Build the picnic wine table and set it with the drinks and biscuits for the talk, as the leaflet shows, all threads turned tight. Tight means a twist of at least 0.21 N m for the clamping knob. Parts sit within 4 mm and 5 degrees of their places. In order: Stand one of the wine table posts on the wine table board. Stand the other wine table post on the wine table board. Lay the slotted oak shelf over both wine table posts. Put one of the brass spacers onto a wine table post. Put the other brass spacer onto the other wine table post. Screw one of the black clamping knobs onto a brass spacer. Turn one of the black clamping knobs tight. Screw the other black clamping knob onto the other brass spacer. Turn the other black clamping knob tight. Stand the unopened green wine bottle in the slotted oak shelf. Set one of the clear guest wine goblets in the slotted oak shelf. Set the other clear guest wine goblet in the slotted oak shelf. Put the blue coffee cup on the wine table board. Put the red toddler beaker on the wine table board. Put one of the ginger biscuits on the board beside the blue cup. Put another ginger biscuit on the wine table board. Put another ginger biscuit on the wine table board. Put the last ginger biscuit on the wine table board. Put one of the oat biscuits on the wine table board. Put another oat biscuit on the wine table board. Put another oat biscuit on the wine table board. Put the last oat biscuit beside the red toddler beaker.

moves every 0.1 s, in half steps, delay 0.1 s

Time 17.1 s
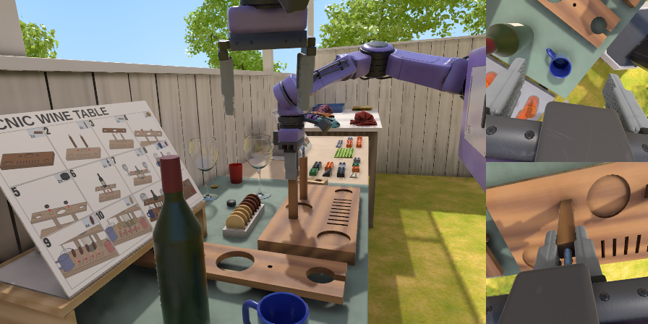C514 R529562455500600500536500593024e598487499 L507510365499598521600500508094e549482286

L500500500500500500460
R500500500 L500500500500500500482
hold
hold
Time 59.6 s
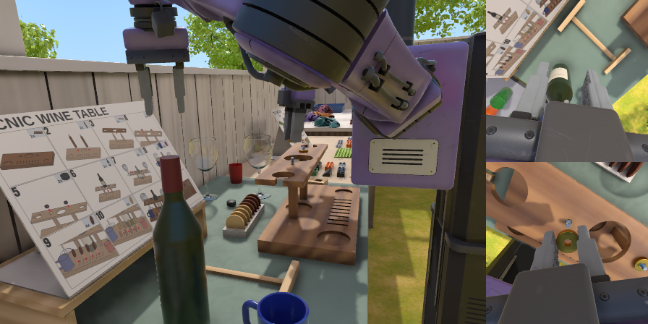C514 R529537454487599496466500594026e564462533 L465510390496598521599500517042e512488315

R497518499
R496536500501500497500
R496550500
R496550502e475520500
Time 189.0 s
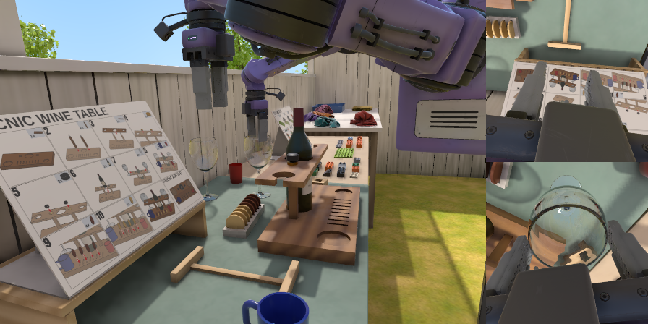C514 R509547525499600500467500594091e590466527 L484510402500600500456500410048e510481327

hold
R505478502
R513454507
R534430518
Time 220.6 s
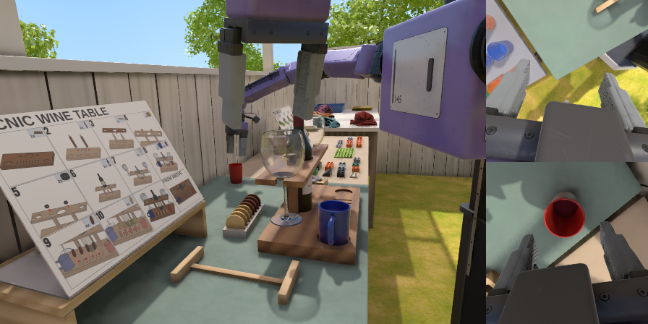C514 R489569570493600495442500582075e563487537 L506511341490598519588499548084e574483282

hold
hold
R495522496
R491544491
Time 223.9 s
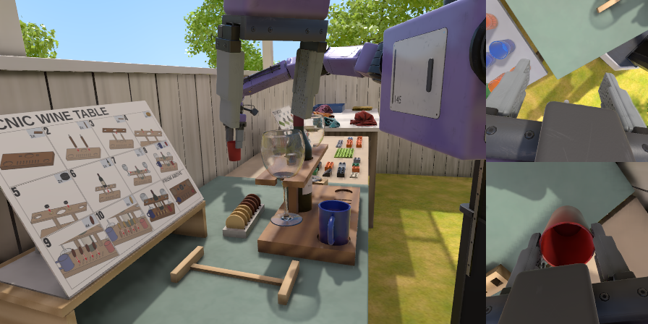C514 R487561568493600495442500582056e565484537 L506510340490598519588500548084e574484282

B496500479
R504500503 L501498502 B494500466
B491500456
R506500503 L502498504 B489501446
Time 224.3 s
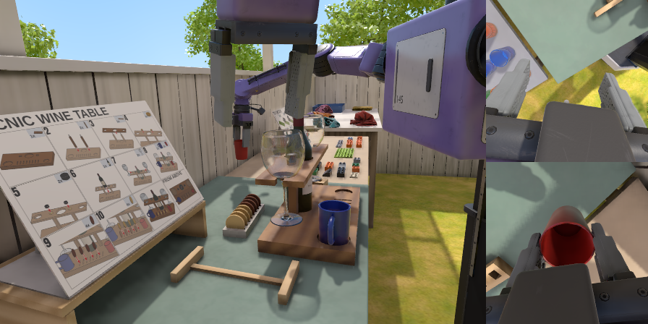C514 R500561576493600496448500585056e578484541 L503510348491598519591500542084e566484285

B487501438
L501500502 B486501431
R503498501 B485501426
B484501421
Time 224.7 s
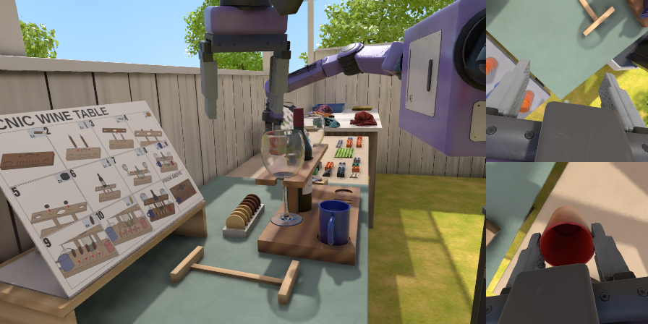C514 R538561594492600497464500593056e610484545 L498510369495598521597500525084e548483297

B483501418
B483501417
L502498499 B483501418
B483501420
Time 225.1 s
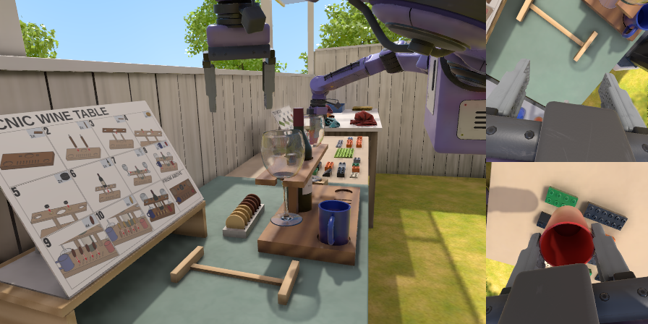C514 R591561607491600499487500599056e649484541 L499510397500598521600500501084e529483315

B484501424
B486501429
B487501436
R497500499 B488501444
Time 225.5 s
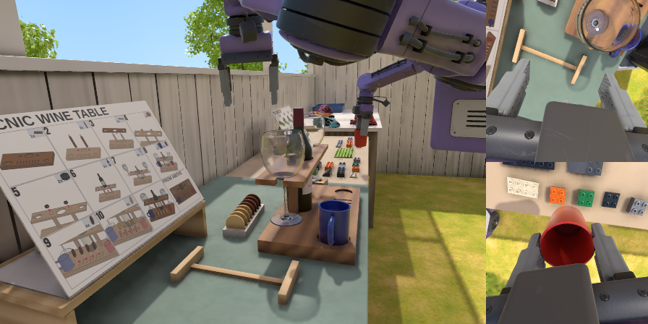C514 R634561607491600501507500600056e675484534 L504510419504598521598500482084e520483330

B490501454
R497498499 L498500496 B493500464
R496498500 B495500476
R494500501 B497500487
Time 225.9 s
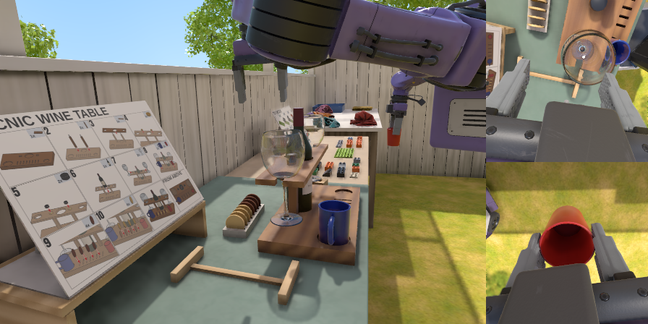C514 R666561602491600502521500598056e695484524 L510510434507598520595500468084e513483344

R494500501 L496502497
hold
hold
hold
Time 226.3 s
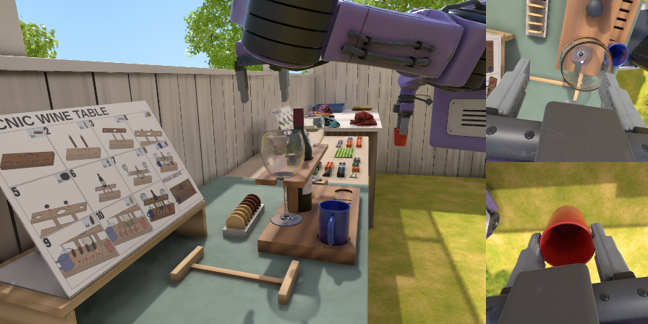C514 R670561601491600502523500597056e698484522 L511510436507598520594500466084e513484346

hold
R480500479
R454502457
R426502429500498500500
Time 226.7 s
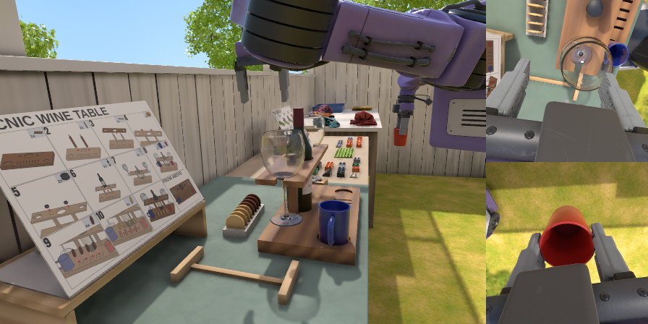C514 R669562599491600502523500597056e700483521 L511510436507598520594500466084e513484346

R409504410
R400504402
R395506397498498501500e515486490
R397506396498498501500e506488494
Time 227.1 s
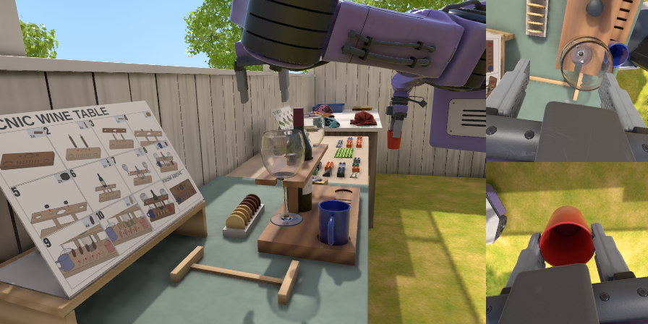C514 R654562585492600503522499598056e704479519 L511510436507598520594500466084e513484346

R399506395498496501500e497490499
R400504394
R403504391
R403504391
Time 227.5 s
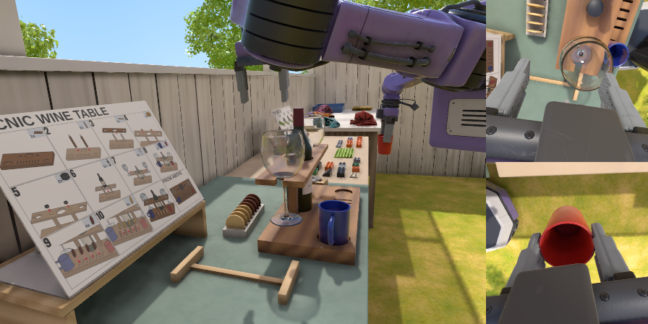C514 R637563568491600502521500598056e702476519 L511510436507598520594500466084e513484346

R405506390
R405506390498498501500e446474513
R407508389e437474513
R407510389e425474513
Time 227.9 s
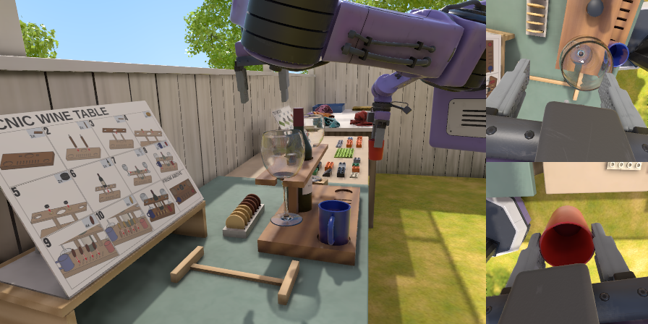C514 R623564551492600502520499598056e696472520 L511510436507598520594500466084e513484346

R407512389e413472510
R405514390e402476507
R403516391500498500500e395480504
R403518391
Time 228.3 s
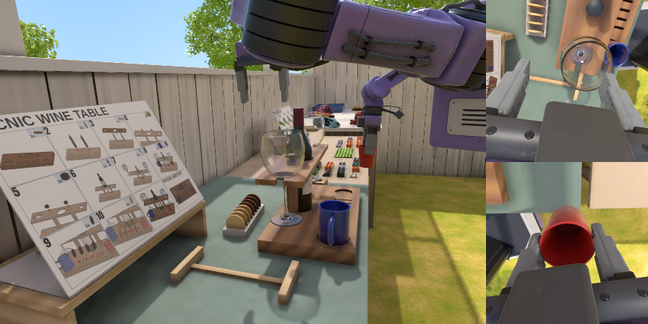C514 R605566531492600502520500598056e678467522 L511510436507598520594500466084e513484346

R403520391
R404520393e381494485
R407520398e387502479
R421518411
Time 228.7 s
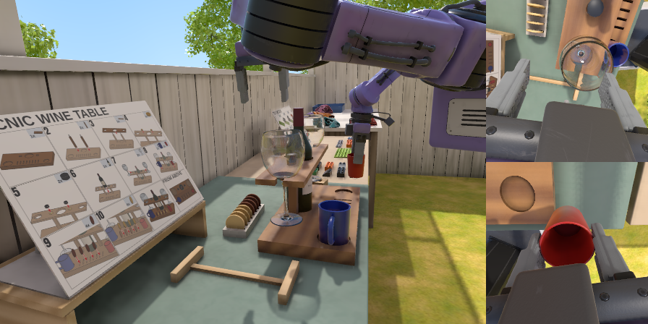C514 R589570512492600502519499598056e658465520 L511510436507598520594500466084e513484346

R437514429
R461508457
hold
R494500494
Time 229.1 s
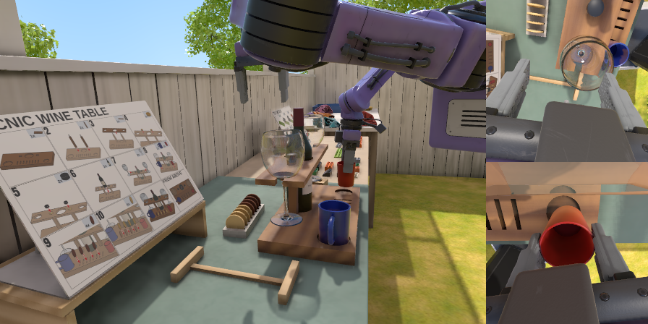C514 R579572501492600502519499598056e647465517 L511510436507598520594500466084e513484346

R500500500498500501500
R500500500
hold
hold
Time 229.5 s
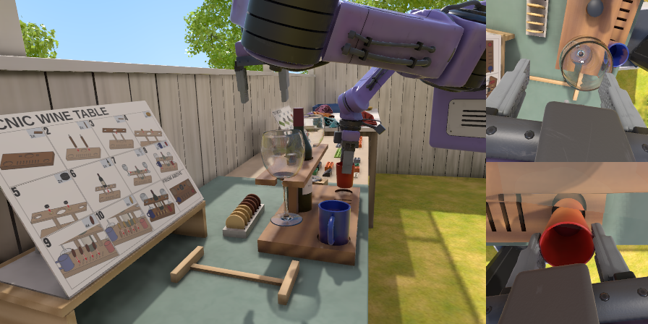C514 R578572501491600501519500598056e647466517 L511510436507598520594500466084e513484346

R499510503
R499522503503500501500
R499532503
R499532503
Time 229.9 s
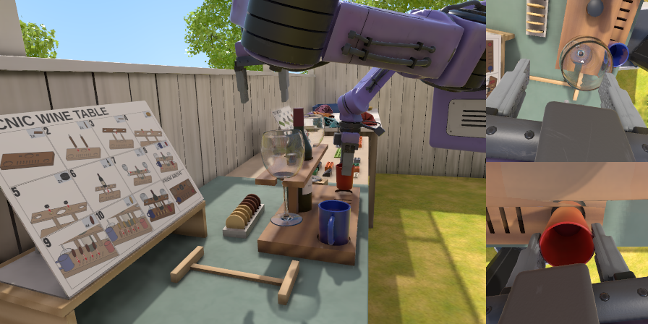C514 R578574501491600502519500598056e647466517 L511510436507598520594500466084e513484346

R500528500e491520505
R500522500
R500514500
hold
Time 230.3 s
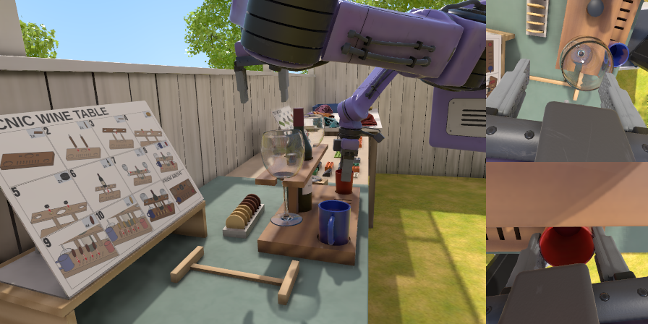C514 R578579501491600502519499598056e644470517 L511510436507598520594500466084e513483346

hold
hold
hold
R500500500
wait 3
R500500500500500500514 L500500500500500500460
L500500500500500500460
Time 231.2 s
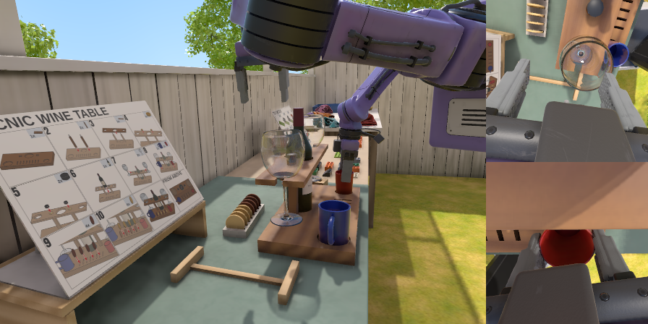C514 R578579501491600503519499598056e644470517 L511510436507598520594500466084e513483346

L500500500500500500460
L500500500500500500465
hold
hold
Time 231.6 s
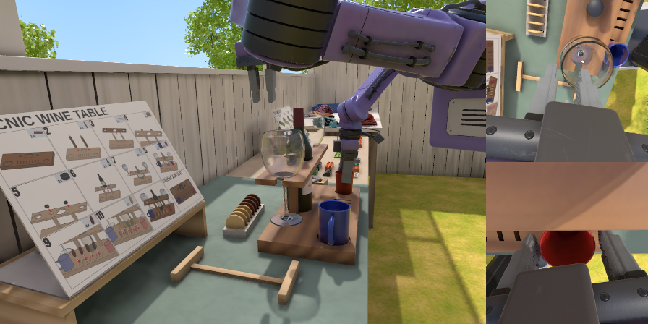C514 R578579501491600503519499598070e644470517 L511510436507598520594500466013e513483346

R500492500 L498500508498496501500
R502470499 L494504531496490500500
R506444503500498500500 L487508557491480500500
R517418516498494501500e556460507 L484514584486470499500
